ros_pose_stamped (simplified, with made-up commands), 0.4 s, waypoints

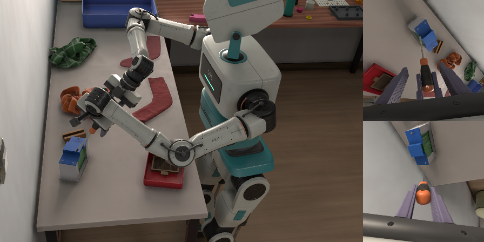R 551 -8 300, 62 9 -78, -57 73 -37, 31. L 576 29 314, -1 -54 -84, 60 -68 43, 76. Base. Camera 732 1296 1403, -27 -72 -64, -95 30 7
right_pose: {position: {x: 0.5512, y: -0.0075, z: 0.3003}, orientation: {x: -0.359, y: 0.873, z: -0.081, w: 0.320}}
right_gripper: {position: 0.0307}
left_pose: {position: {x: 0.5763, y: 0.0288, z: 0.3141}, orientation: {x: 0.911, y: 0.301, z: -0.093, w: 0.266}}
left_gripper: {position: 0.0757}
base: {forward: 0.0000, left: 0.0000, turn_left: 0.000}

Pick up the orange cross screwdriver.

right_pose: {position: {x: 0.5662, y: -0.0371, z: 0.2974}, orientation: {x: -0.099, y: 0.959, z: 0.004, w: 0.266}}
right_gripper: {position: 0.0207}
left_pose: {position: {x: 0.5767, y: 0.0416, z: 0.3329}, orientation: {x: 0.911, y: 0.301, z: -0.094, w: 0.265}}
base: {forward: 0.0001, left: 0.0000, turn_left: 0.000}
